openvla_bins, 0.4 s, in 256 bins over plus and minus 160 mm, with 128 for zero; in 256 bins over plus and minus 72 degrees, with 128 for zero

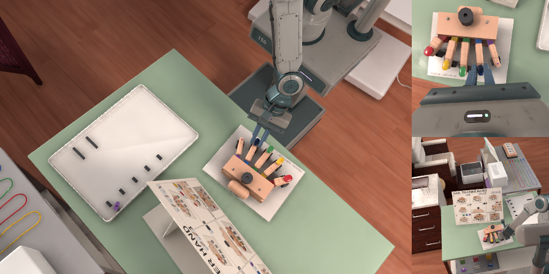R 154 11 1087, -27 73 63, -88 -45 14, 14. Base. Camera 1904, 7 -40 -91

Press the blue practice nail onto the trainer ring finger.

128 128 128 128 128 128 67 128 128 128
